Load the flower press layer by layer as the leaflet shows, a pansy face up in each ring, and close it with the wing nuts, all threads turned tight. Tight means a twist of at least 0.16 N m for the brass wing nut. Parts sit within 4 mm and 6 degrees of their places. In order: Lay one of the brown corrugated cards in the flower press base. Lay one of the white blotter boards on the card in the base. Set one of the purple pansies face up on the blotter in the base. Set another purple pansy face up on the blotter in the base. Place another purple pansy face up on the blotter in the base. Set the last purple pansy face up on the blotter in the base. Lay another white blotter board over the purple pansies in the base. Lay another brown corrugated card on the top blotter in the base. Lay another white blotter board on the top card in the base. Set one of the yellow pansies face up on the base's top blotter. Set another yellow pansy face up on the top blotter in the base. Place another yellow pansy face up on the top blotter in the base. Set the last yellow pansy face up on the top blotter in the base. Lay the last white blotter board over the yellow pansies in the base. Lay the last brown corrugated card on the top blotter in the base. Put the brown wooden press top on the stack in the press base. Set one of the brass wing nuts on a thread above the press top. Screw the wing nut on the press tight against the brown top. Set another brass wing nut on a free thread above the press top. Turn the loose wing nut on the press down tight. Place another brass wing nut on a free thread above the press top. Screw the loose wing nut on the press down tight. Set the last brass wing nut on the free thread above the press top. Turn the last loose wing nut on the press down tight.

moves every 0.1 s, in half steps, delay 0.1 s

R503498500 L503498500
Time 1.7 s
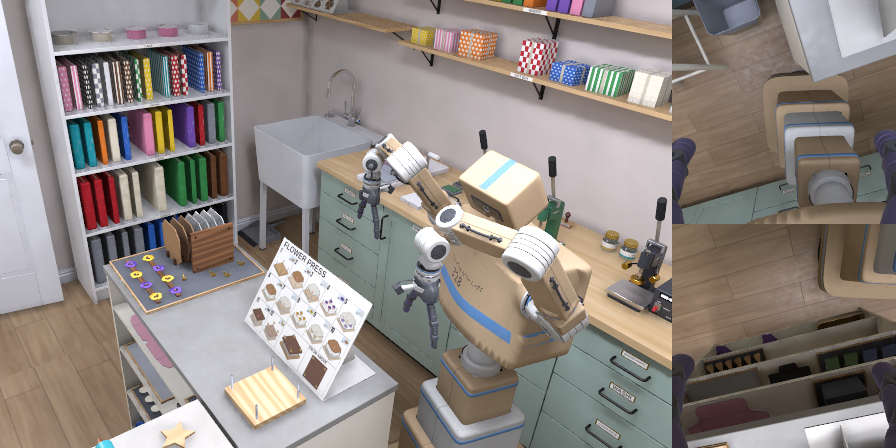C528 R540731692500600500535500406126t500426646i500574647e559651640 L564724547500600500465500594126t500575646i500426647e609648513

R503492500e491502497 L503492500
R503478500e480500495 L503480500e490492496
R503462500e474492495 L503462500e486482492
R504450498e476482496 L504450498e487470496
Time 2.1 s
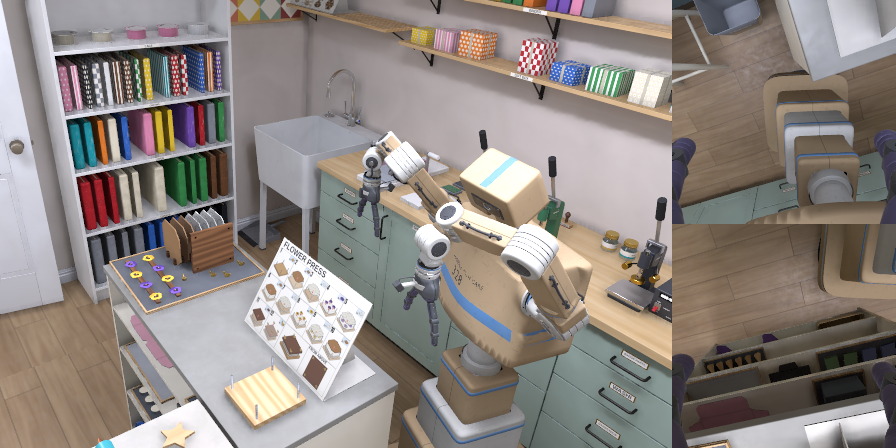C528 R540728692500600500535500406126t500426646i500574647e558651640 L564721548500600500465500594126t500575646i500426647e609647513

R504446498e480476500 L504448498e490466499
R503448500e482474502 L503448500e489466500
R503454500e482476502 L503454500e487468499
R503458500e482478502 L503458500e486472497
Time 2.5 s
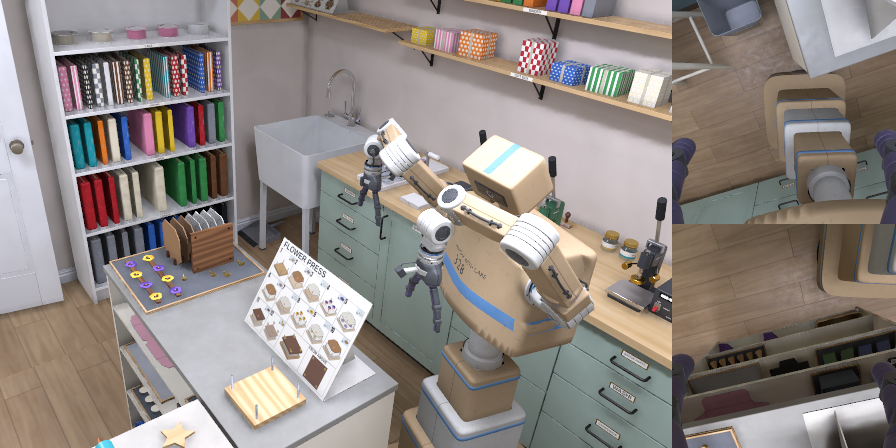C528 R540718692500600500535500406126t500426646i500574647e554646639 L564710548500600500465500594126t500575646i500426647e607640512

R503470500e483480500 L503470500e483478492
Re489488500 Le487488493
hold
hold
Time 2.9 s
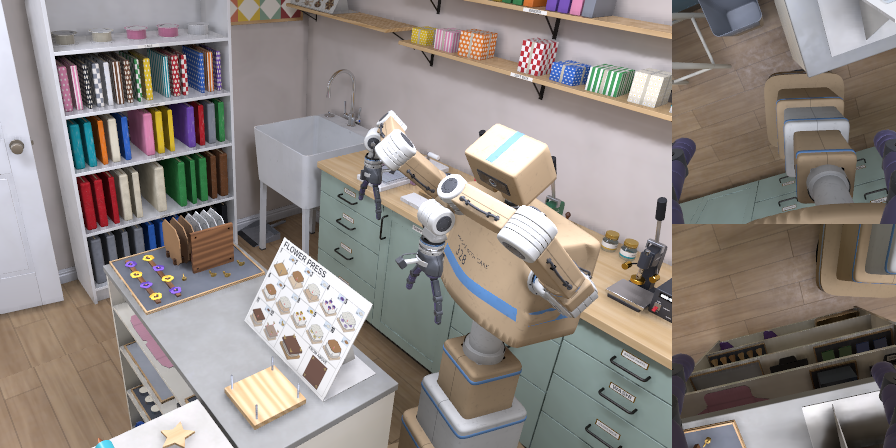C528 R540713692500600500535500406126t500426646i500574647e550642640 L564706548500600500465500594126t500575646i500426647e604635511

hold
hold
Rt500506500i500493500 L505498491499492501500
Rt500512500i500488500 L508498483499482504500e511496488
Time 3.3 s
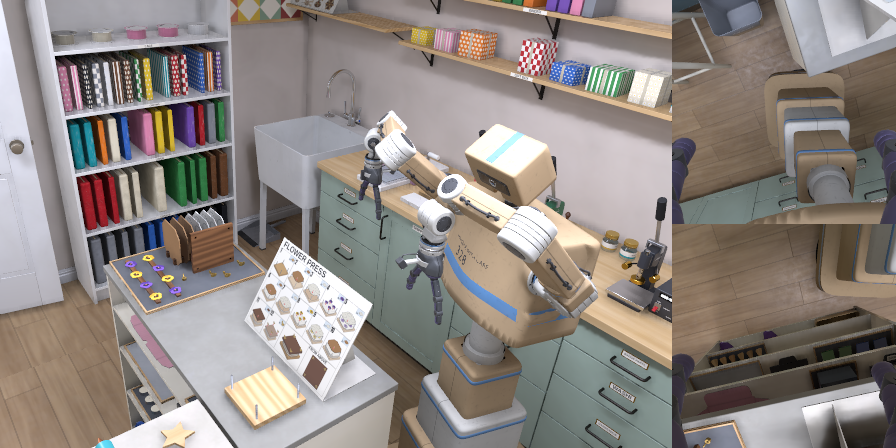C528 R540713692500600500535500406126t500426646i500574647e550642640 L564706547500600500465500594126t500575646i500426647e604635511

Rt500511500i500489500 L512498470499468507500e526490478
R504496498t500509499i500490499 L516496457497452509500e539484474
Rt500507500i500489500 L520496444497436511500e556478471
Rt500506500i500489500 L524498437497428514500e567472473
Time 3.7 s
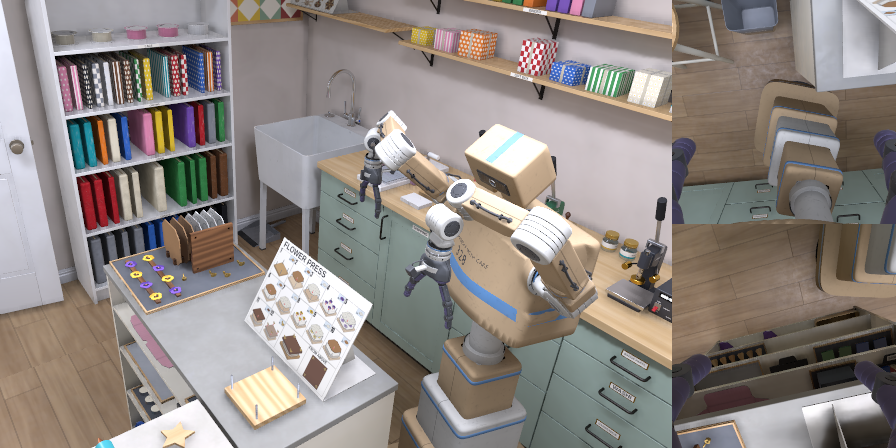C528 R540713692500600500535500406103t500439646i500559647e550642640 L566705540495600498440499580126t500575646i500426647e610633507

Rt500506500i500488500 L525498433500424517500e566482469
Rt500506500i500489500 L525496433502422518500e553498459
Rt500507500i500489500 L523498433502422518500e543510455
Rt500508500i500488500 L523498433503422520500e542514457
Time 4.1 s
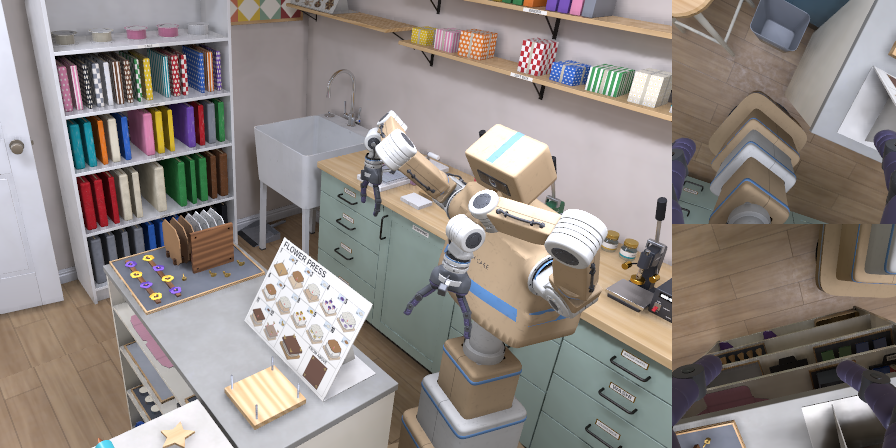C528 R540713692500600500535500406079t500448646i500544647e550642640 L571706524484598492405487528126t500575646i500426647e626630496

Rt500508500i500488500 L523498433506424520500e543518458
Rt500508500i500488500 L524498434508426521500e544518459
Rt500508500i500488500 L524498434509426522500e552512469
Rt500508500i500488500 L524498434510426524500e553512473
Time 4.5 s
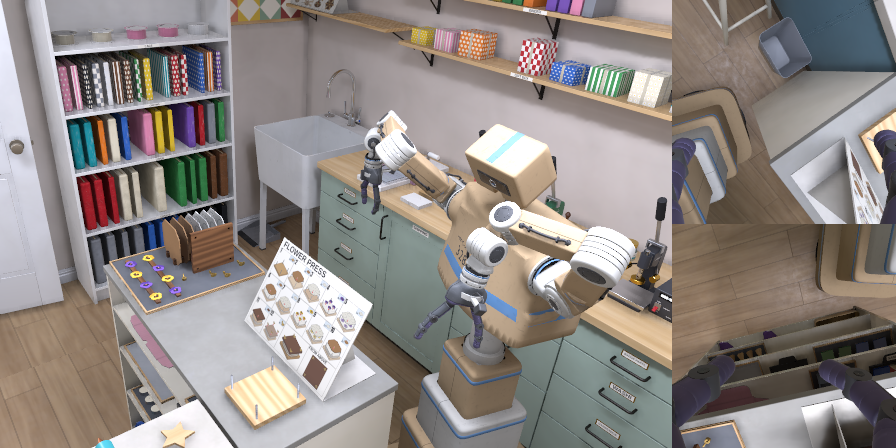C528 R540713692500600500535500406056t500458646i500530647e550641640 L575706509475596487408472474126t500575646i500426647e636634487

Rt500511500i500487500 L524498434513424524500e552522469
Rt500512500i500487500 L523498436513426524500e545528468
Rt500512500i500494500 L521498443512436522500
Rt500512500i500494500 L517496453512448520500
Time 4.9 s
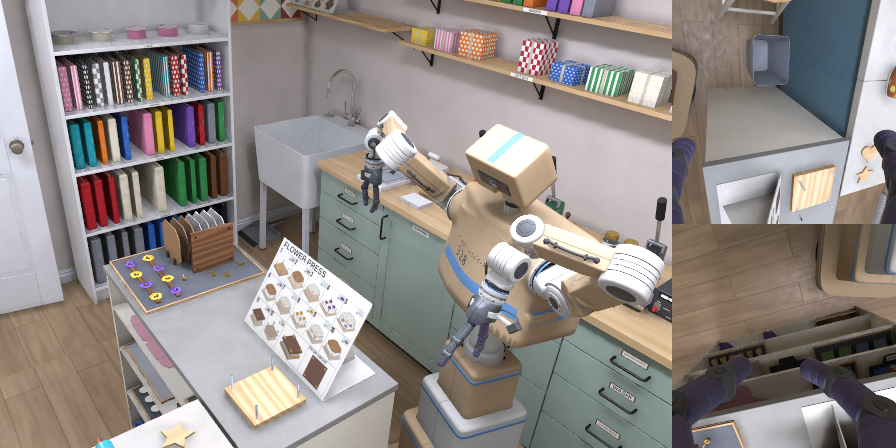C528 R540713692500600500535500406031t500470646i500518647e550642640 L578706497468593482436464432126t500575646i500426647e645638482

Rt500513500 L512496467509464514500
Rt500507500i500498499 L507498481503476508500
Rt500506497i500488495 L506498494502488504500
Rt500504500i500499500
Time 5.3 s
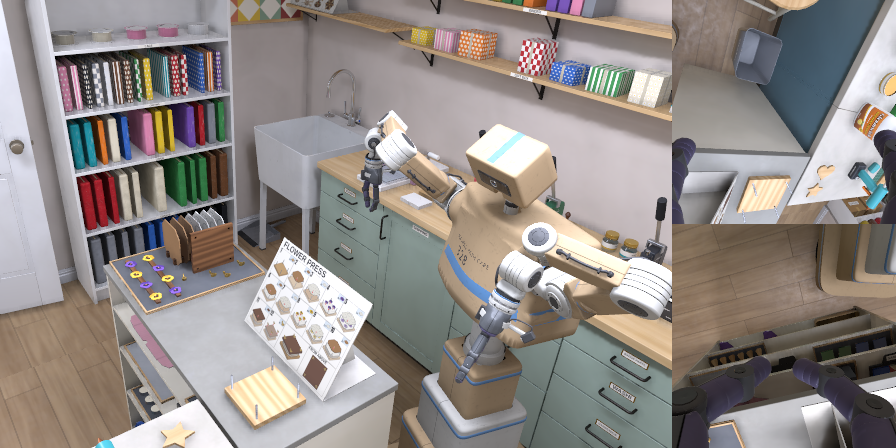C528 R540713692500600500535500406014t500483646i500514647e550642640 L580706490464591479458464417126t500575646i500426647e650643478

Rt500506498i500492497
Rt500511496i500487494
Rt500500501i500504502
Ri500508503
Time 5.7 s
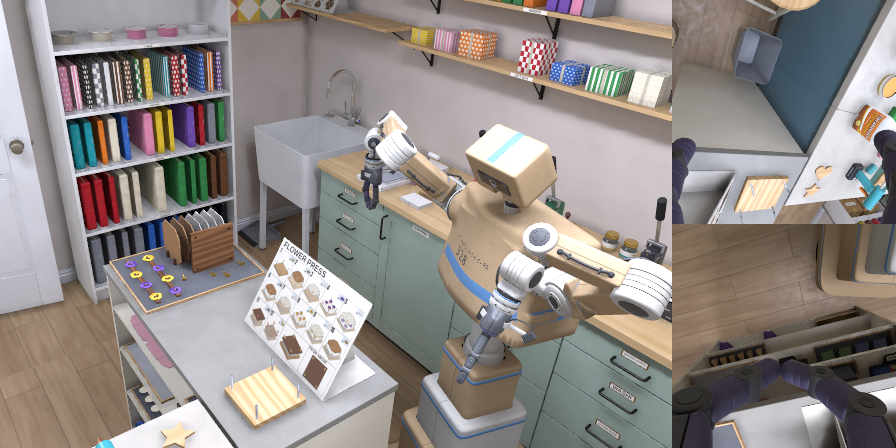C528 R540713692500600500535500406000t500490643i500504643e550642640 L580706490464591479458464417126t500575646i500426647e651643478

R503496503 L503496503
R504496504 L503494503
hold
hold
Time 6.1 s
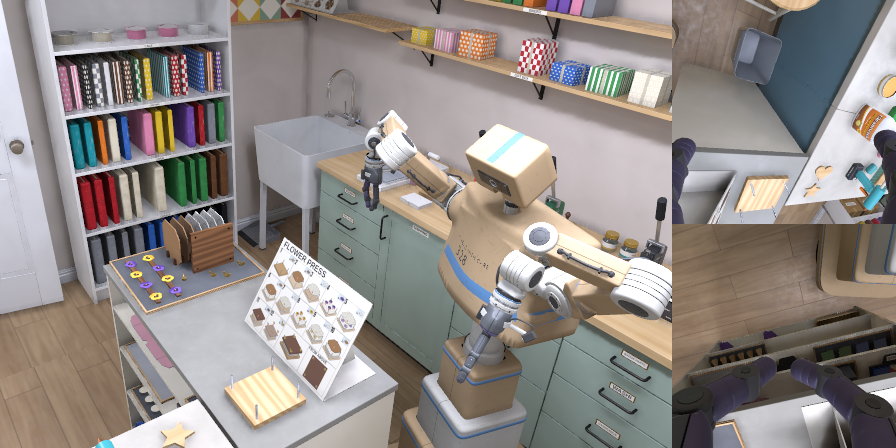C528 R540713692500600500535500406010t500486646i500513646e551641640 L580705490464591479458464417126t500575646i500426647e651643478

hold
hold
B500497502
B500491505
B500484509
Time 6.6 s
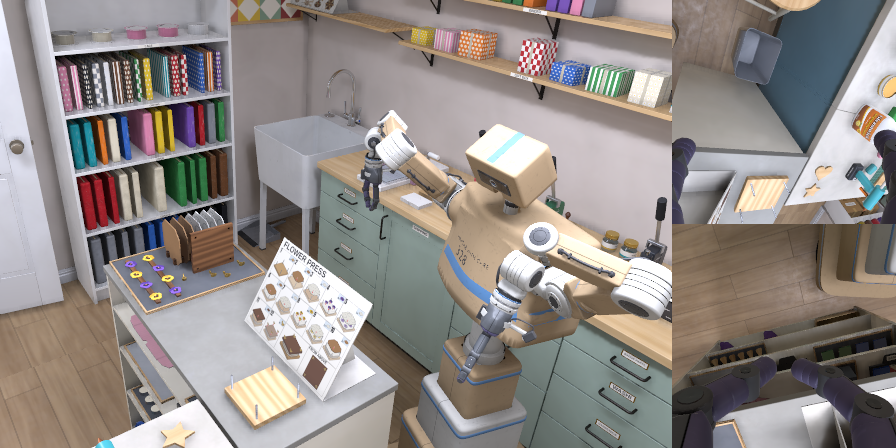C528 R540713692500600500535500406010t500486646i500513646e550641640 L581705490464591479458464417126t500575646i500426647e651643478

B499477513
B499472516
B499466519
B500459522
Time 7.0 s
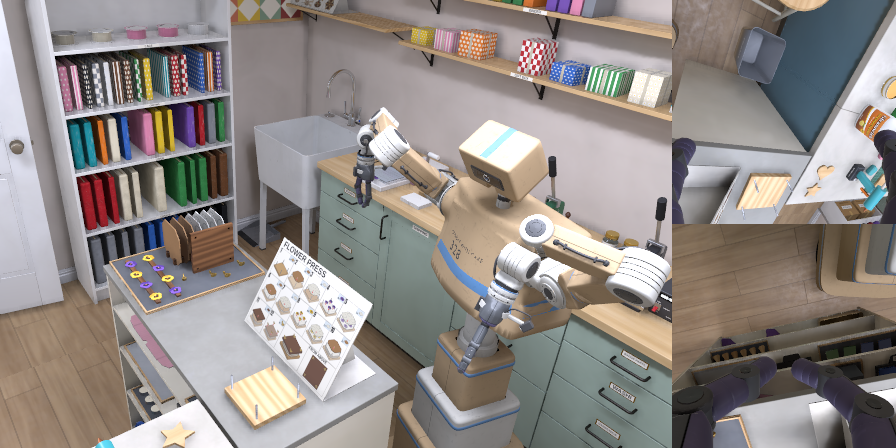C528 R533713699500600500539500408010t500486646i500513646e546641646 L582705499465591477461464415126t500575646i500426647e652643488

B500454525
B500449529
B500444532
B500440534
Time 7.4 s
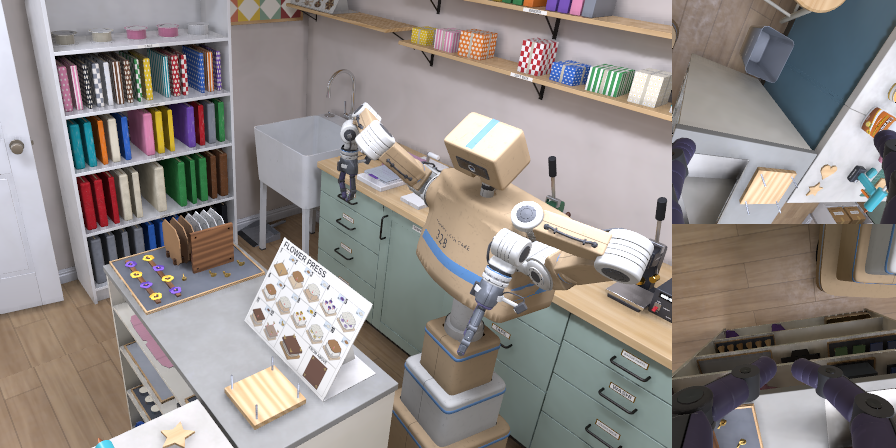C528 R518713709500600500546500411010t500486646i500513646e536641658 L583705514467591475468464412126t500575646i500426647e654643507

B500436535
R501498501 B500432537
B500431539
B500429540
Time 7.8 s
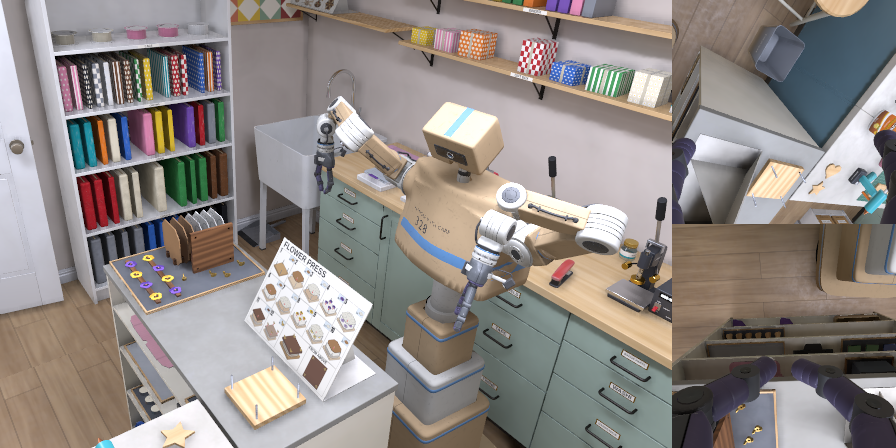C528 R497713723500600500555500417010t500486646i500513646e521641672 L583705535469591471478464410126t500575646i500426647e654643535

B500426541
B500426541
B500427540
B500428540
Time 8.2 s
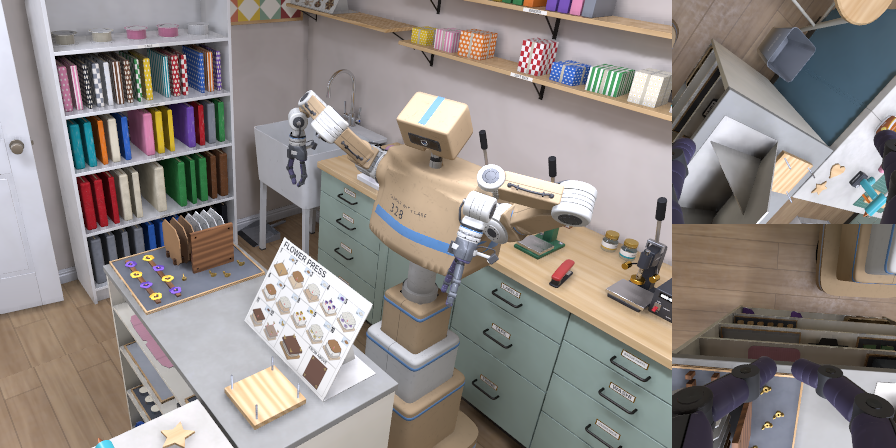C528 R473713735500600500565500424010t500486646i500513646e503641687 L580705559473591468489464408126t500575646i500426647e651643567

L501498501 B500428540
B501431539
B501432538
B500435536
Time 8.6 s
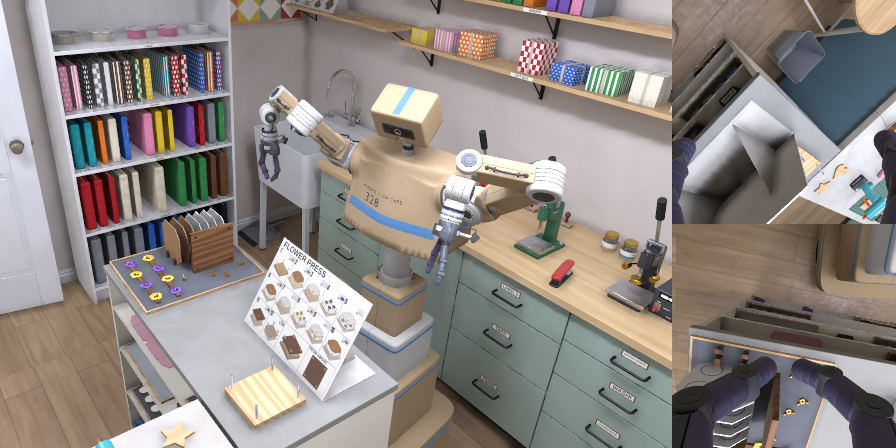C528 R447713743500600500573500432010t500486646i500513646e483641700 L574705581477591465500464407126t500575646i500426647e644643598

B500439534
B500443532
B499448529
B499453526
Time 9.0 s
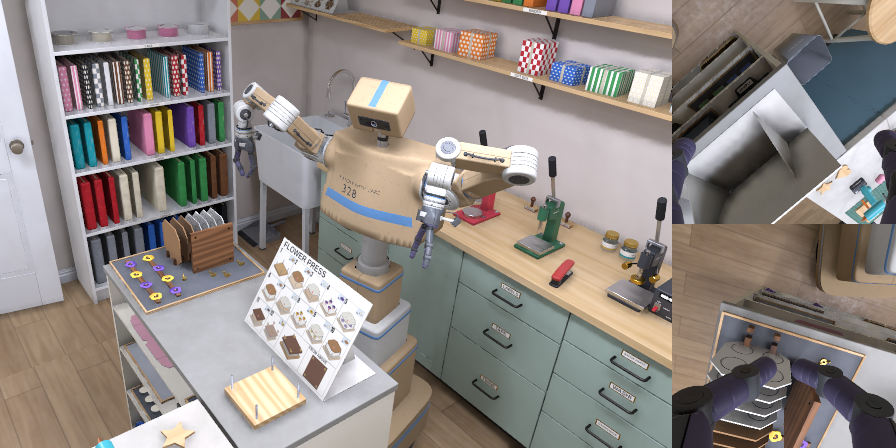C528 R425713748500600500580500439010t500486646i500513646e464641709 L567705599481591463509464407126t500575646i500426647e635643623

B500459523
B500465520
B499471516
B499477513
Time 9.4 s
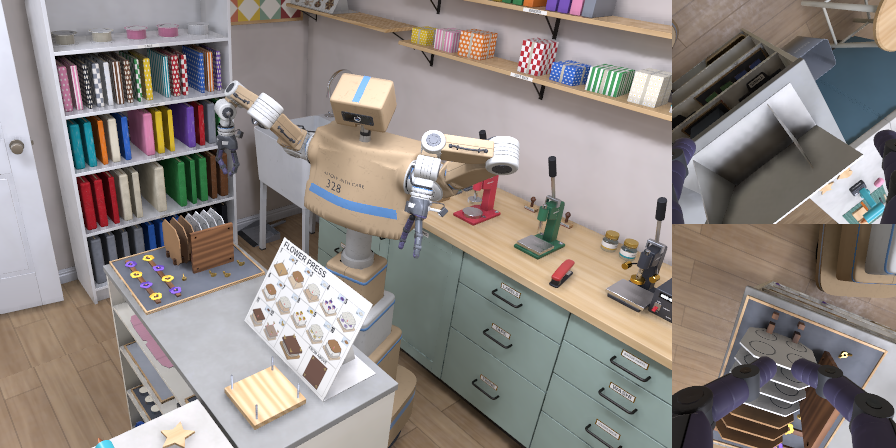C528 R410713750500600500583500445010t500486646i500513646e451641714 L562705611483591461515464408126t500575646i500426647e627643641

B500484509
B500490505
hold
hold
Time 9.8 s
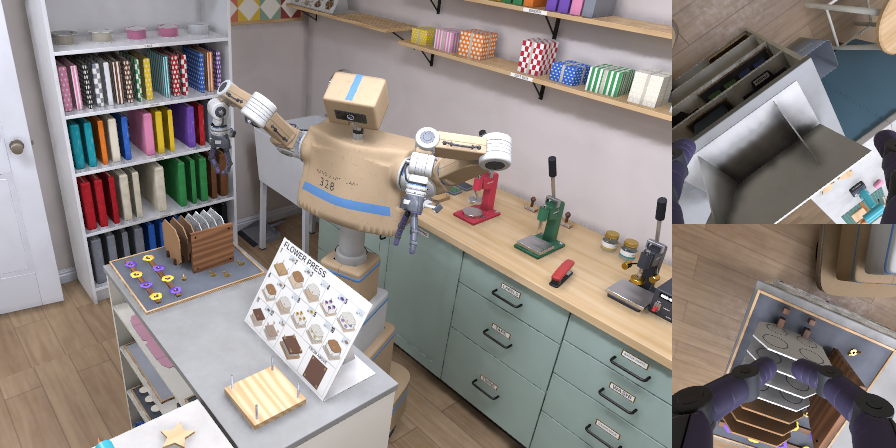C528 R405713751500600500585500447010t500486646i500513646e445641715 L559705615484591461517464408126t500575646i500426647e623643648

hold
hold
hold
hold
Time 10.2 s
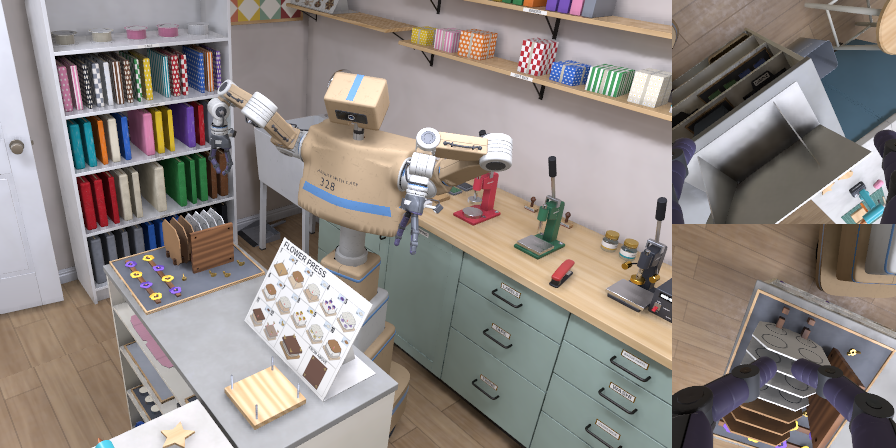C528 R405713751500600500585500447010t500486646i500513646e445641716 L560705615484591461517464408126t500575646i500426647e623643648

hold
hold
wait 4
R494498503500500503500
R487498505502500504500
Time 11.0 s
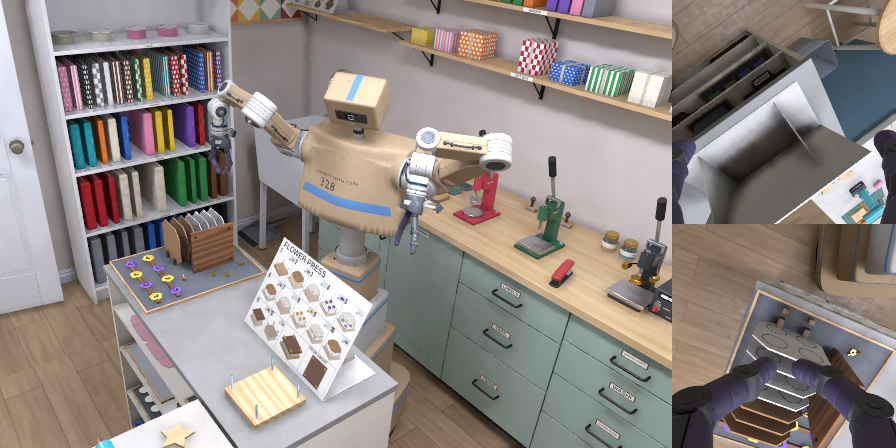C528 R405713751500600500585500447010t500486646i500513646e445641716 L560705615484591461517464408126t500575646i500426647e623643648

R479496505503500508500
R470496505505500513500
R462494505506500517500
R452492507507500518500e494520486
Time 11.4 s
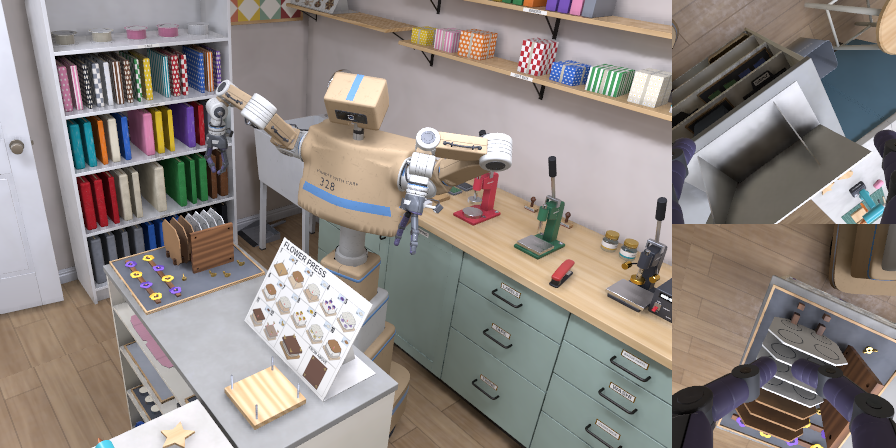C528 R400712751493600503584508447010t500486646i500513646e445642715 L560705615484591461517464408126t500575646i500426647e623643648

R444490504509498522500e491526483
R435488501509496525500e493528482
R429482499511494529500e495530482
R424478496511492532500e497532480
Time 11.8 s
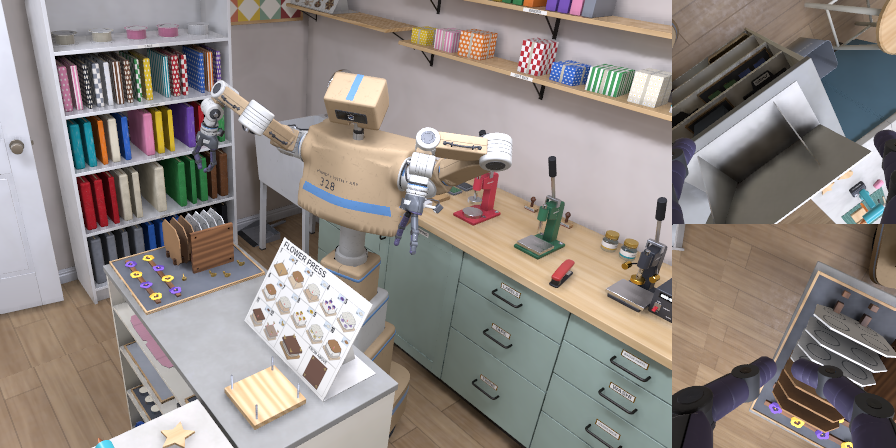C528 R387710752477597510583524449010t500486646i500513646e443647712 L560705615484591461517464408126t500575646i500426647e623643648

R413472489511488538500e495536479
R409468479512486539500e495542479
R409464468512482539500e497546477
R407462455512476542500e497550477
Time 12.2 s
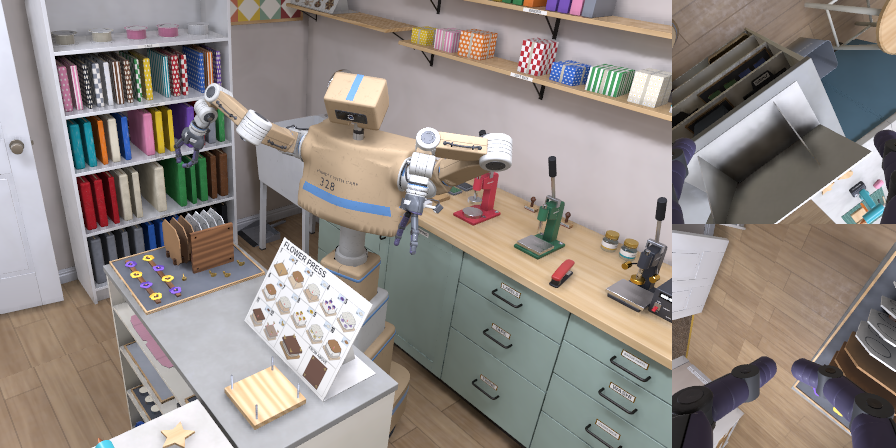C528 R367704748453587515577549460010t500486646i500513646e442654708 L560705615484591461517464408126t500575646i500426647e623643648

R408460443511470544500e497552477
R411460423509464542500e498556479
R419464400509458539500e501562479
R431472381511452538500e498568482
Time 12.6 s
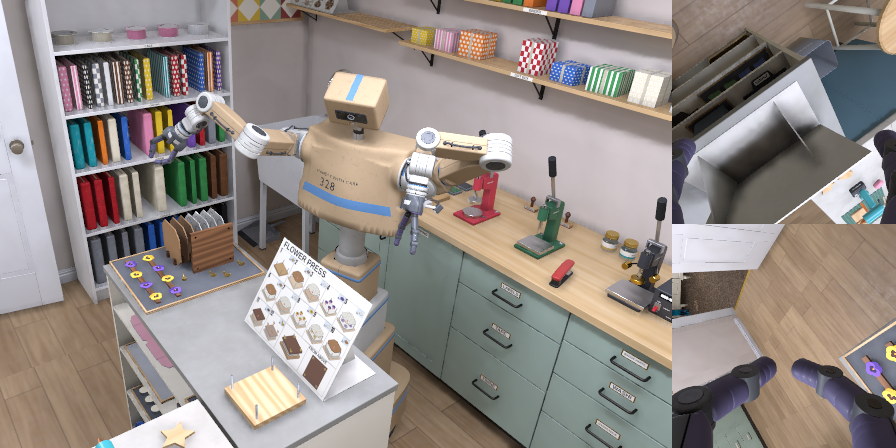C528 R347696734428569508566572481010t500486646i500513646e440664704 L560705615484591461517464408126t500575646i500426647e623643648

R445482358509444537500e504572482
R464498338506438531500e500574486
R486518321506430525500e503580489
R514542312507424518500e505582491
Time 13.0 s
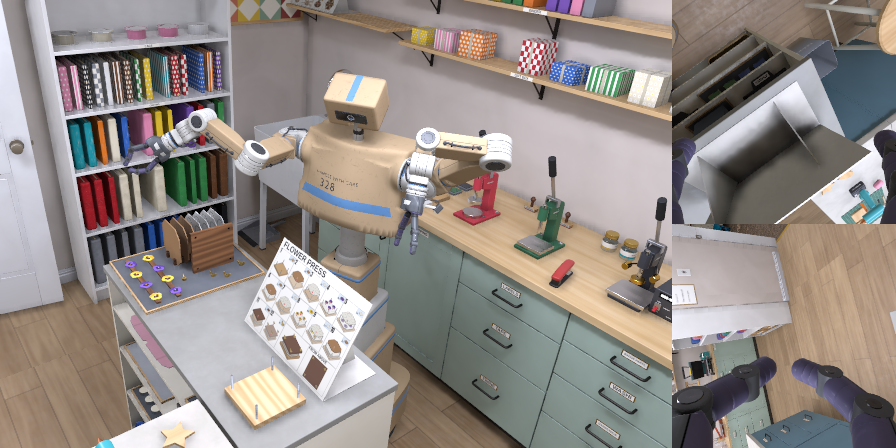C528 R336695697417550475548587515010t500486646i500513646e440682700 L560705615484591461517464408126t500575646i500426647e624643648

R543562311506420511500e506586497
R568582322510418504500e500592506
R576582357518424504500e492590514
R552554420526444511500e481576523
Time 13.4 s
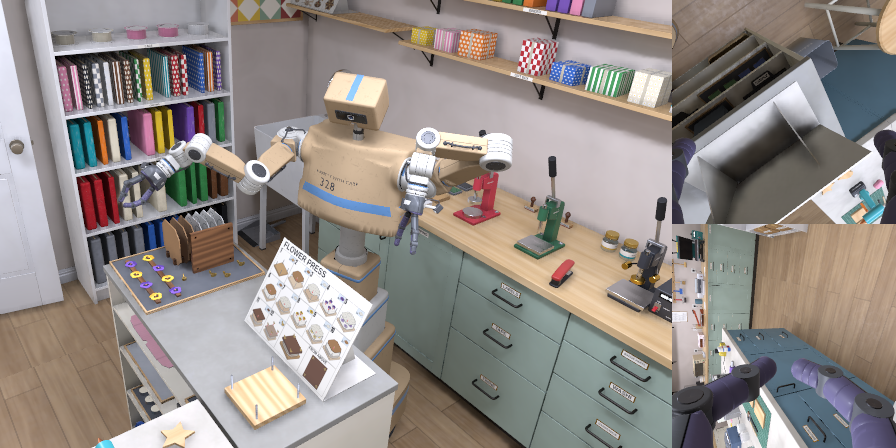C528 R346708662436550442530586541010t500486646i500513646e441695700 L560705615484591461517464408126t500575646i500426647e624643648

R512508481527472521500e471558527
R481464517528492532500e464540529
R468442530528502540500e461530529
R472434529528506543500e462526530
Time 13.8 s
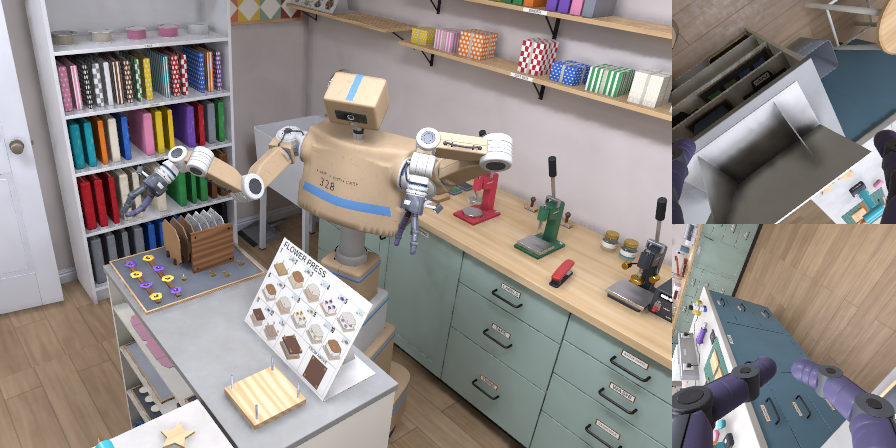C528 R347708658437553443508578563010t500486646i500513646e435707706 L560705615484591461517464408126t500575646i500426647e624643648

R482440522529506545500e465528533
R493452510531504546500e467528535
R503468500534502546500e468532539
R513486493535500545500e470530540
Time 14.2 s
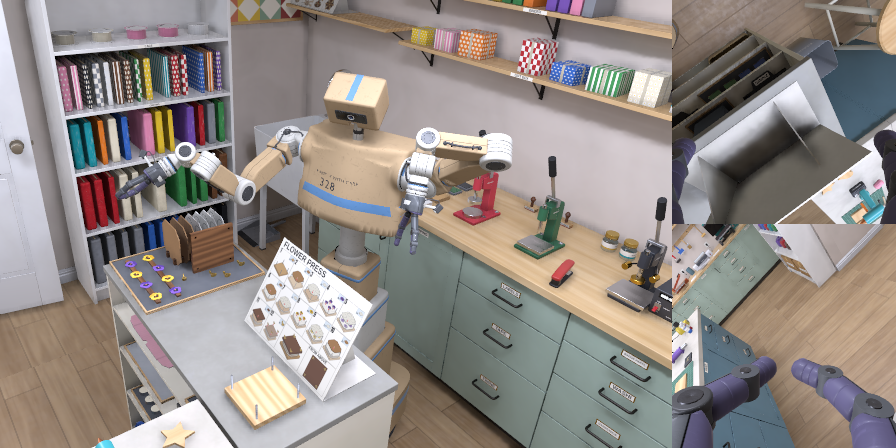C528 R344697661419541457488560579010t500486646i500513646e427713713 L560705615484591461517464408126t500575646i500426647e624643648

R520506488538498542500e471530544
R525528485539494540500e471532547
R528550485543492539500e471532553
R524568492548490540500e467530563
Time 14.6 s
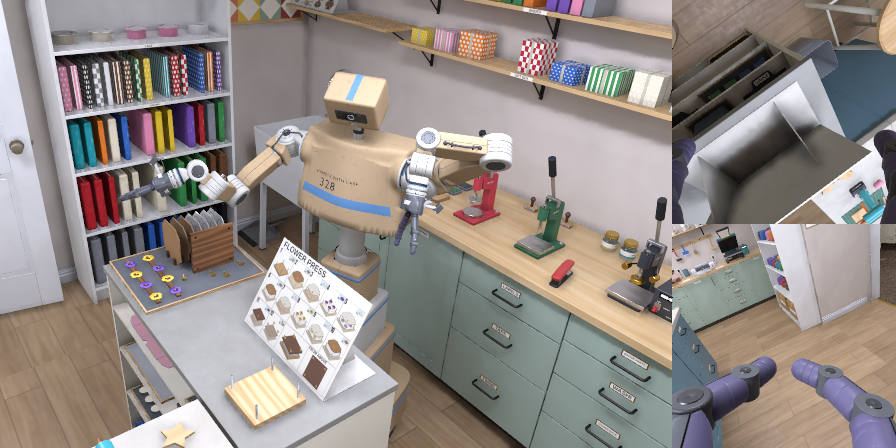C528 R348702658409525466471523593010t500486646i500513646e419720725 L560705615484591461517464408126t500575646i500426647e624643648

R507570510551488548500e458524579
R485550533551484560500e447514602
R469516550550478570500e439496622
R466484559544472570500e441476631
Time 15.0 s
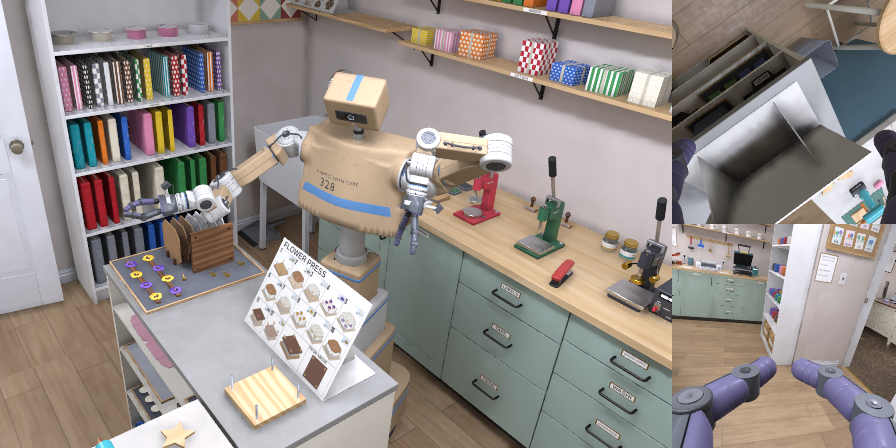C528 R347712661407503463463480591010t500486646i500513646e411723739 L560705615484591461517464408126t500575646i500426647e624643648

R477470556540466566500e448458633
R493474554542462560500e459444632
R508488555545458554500e472434631
R521498556546454547500
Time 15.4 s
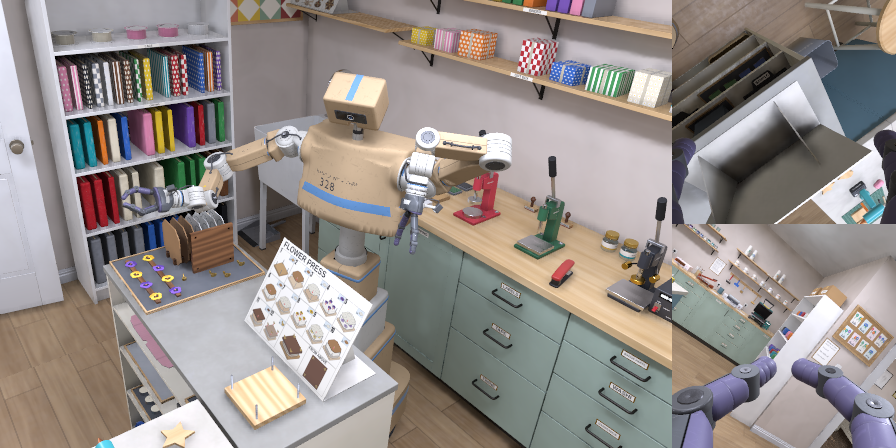C528 R344708672423480439463437568010t500486646i500513646e401716767 L560705615484591461517464408126t500575646i500426647e624643648

R528498557549448541500
R531482555547444534500
R529462553546442524500
R525450557543444516500
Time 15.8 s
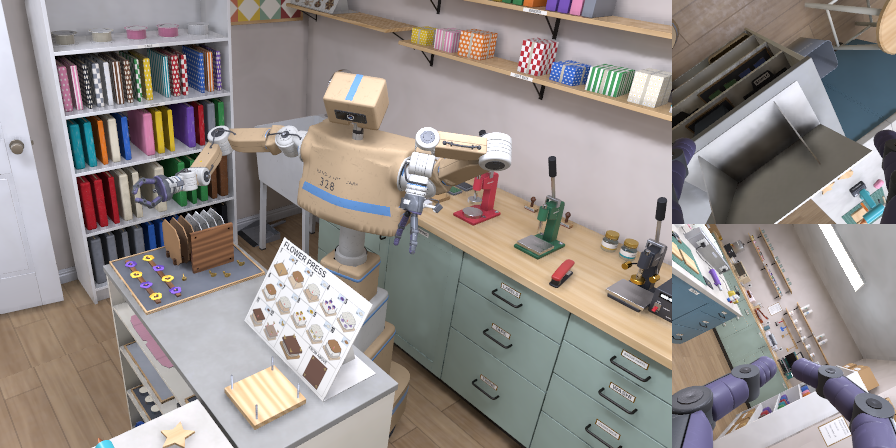C528 R351706684460492409467408522010t500486646i500513646e401694797 L560705615484591461517464408126t500575646i500426647e623643648

R523450563540450508500
R518462562538458503500
R514492546535464506500
R510538501533468515500
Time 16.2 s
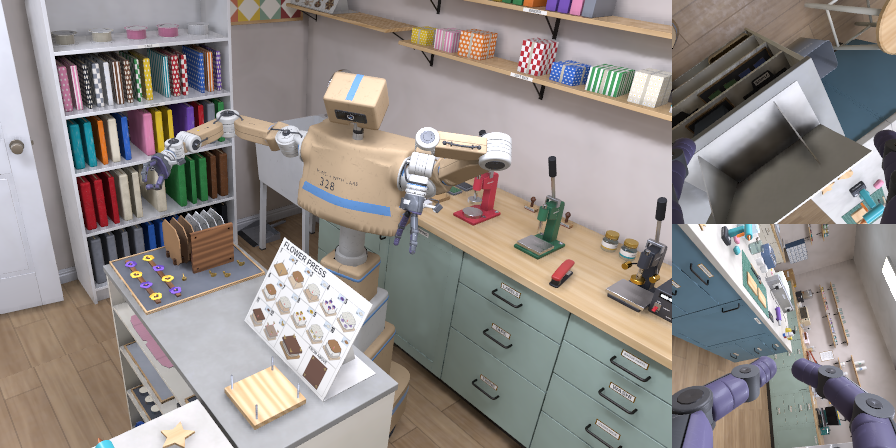C528 R355702696489518402469406487010t500486646i500513646e405685805 L560705615484591461517464408126t500575646i500426647e623643648

R513580446532468530500e463534420 Le500500500
R523598403533466543500e458534391
R536590385535462556500e462510375
R543576394537458563500e472490373
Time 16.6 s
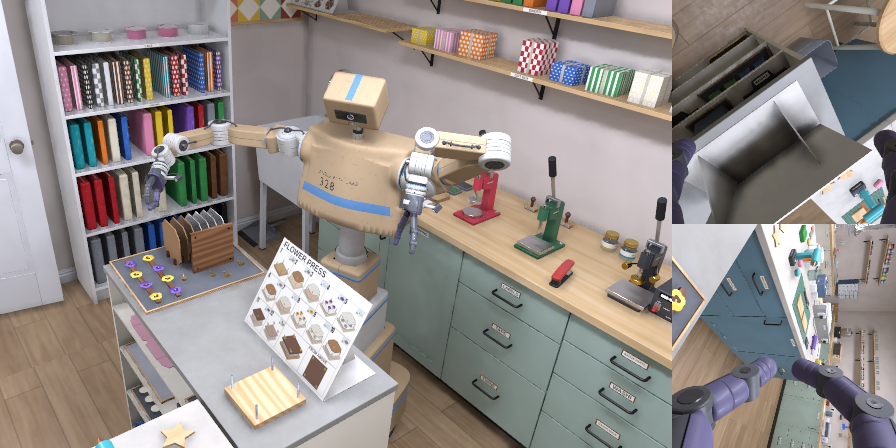C528 R358723680504540408502408460010t500486646i500513646e397690785 L559705615484591461517464408126t500575646i500426647e623643648

R545554407538454570500e483472373
R537534427538454573500e496458383
R526512441540452577500
R510490460540452577500
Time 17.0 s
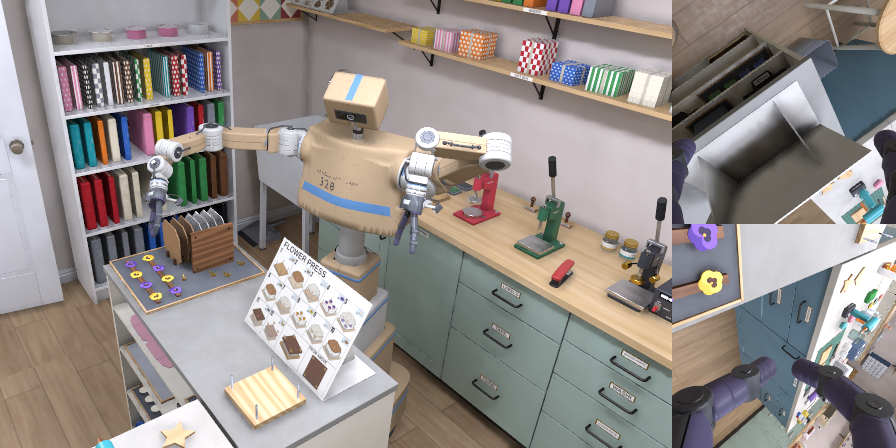C528 R365732665507563423553432449010t500486646i500513646e395686766 L560705615484591461517464408126t500575646i500426647e623643648

R499472475541452578500
R487458490541454573500
R482452505540456566500
R479454516535458559500
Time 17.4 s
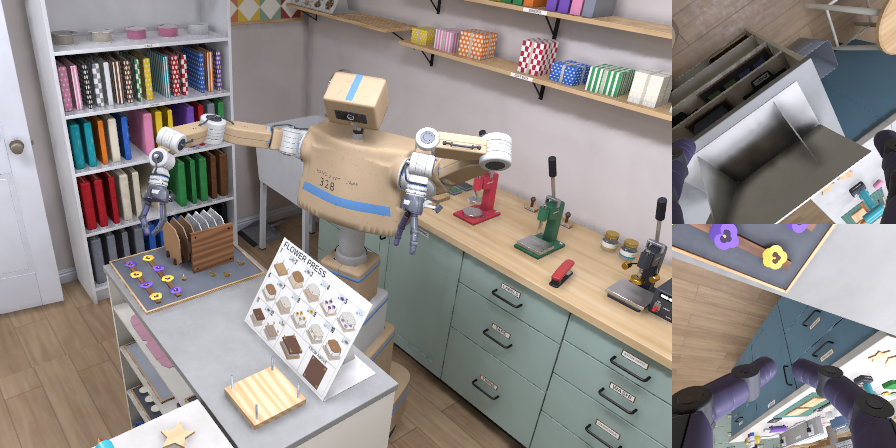C528 R362726661488584447594493467010t500486646i500513646e402668745 L560705615484591461517464408126t500575646i500426647e624643648

R478464523535460550500
R479476527533462540500
R481484529529462533500
R482494530527464526500
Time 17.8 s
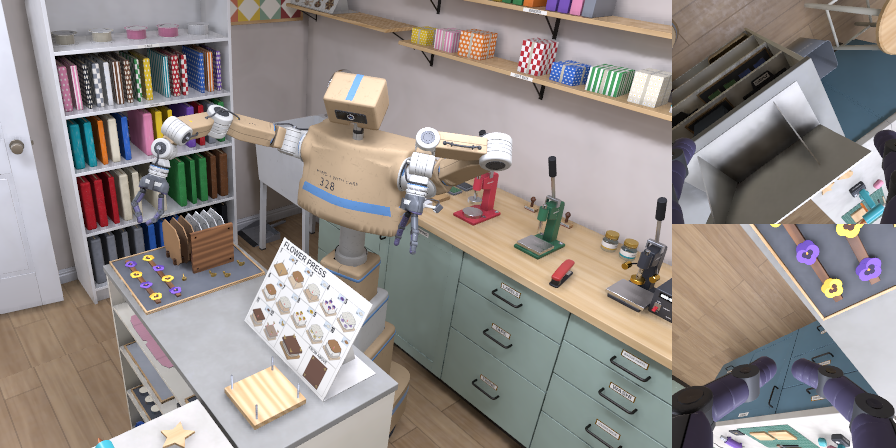C528 R357721667474589462596528498010t500486646i500513646e407660739 L560705615484591461517464408126t500575646i500426647e624643648

R487504531526466519500
R488508530524468515500e511506477
R489510529521470512500e507510481
R492514528519472510500
